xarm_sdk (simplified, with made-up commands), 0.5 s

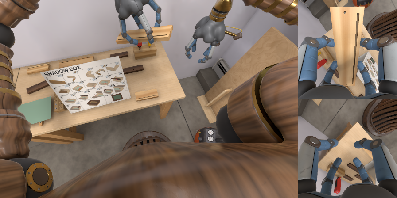R 479 -391 302, -1 2 -100, 2 100 2, 70, tips 0 -49 179, 40 0 179, 0 40 179, -40 0 179. L 562 -130 410, -8 -35 -93, -98 -15 14, 90, tips 0 56 178, 55 -1 178, 2 -54 178, -55 2 178. Base. Camera 95 -19 745, 41 -11 -91, -26 -97 0
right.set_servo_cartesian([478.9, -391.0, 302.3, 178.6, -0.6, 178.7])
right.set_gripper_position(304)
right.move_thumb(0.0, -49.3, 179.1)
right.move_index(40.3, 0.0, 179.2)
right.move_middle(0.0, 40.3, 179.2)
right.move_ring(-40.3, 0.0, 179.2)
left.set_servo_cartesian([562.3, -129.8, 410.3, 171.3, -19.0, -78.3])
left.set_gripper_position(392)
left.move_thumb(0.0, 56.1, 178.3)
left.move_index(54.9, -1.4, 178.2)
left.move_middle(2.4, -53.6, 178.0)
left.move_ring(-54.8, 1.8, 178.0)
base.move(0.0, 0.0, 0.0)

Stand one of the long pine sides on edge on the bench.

right.set_servo_cartesian([498.0, -298.8, 354.5, 166.5, -7.6, 166.2])
right.set_gripper_position(239)
right.move_thumb(0.0, -39.1, 178.0)
right.move_index(34.4, 0.0, 177.9)
right.move_middle(0.0, 34.8, 177.9)
right.move_ring(-34.3, 0.0, 177.9)
left.set_servo_cartesian([554.3, -84.9, 475.8, 178.9, -29.5, -96.8])
left.set_gripper_position(326)
left.move_thumb(0.0, 45.1, 175.9)
left.move_index(37.9, 10.6, 173.2)
left.move_middle(-7.6, -37.6, 174.0)
left.move_ring(-38.8, -9.2, 174.0)
base.move(0.0, 0.1, 0.0)
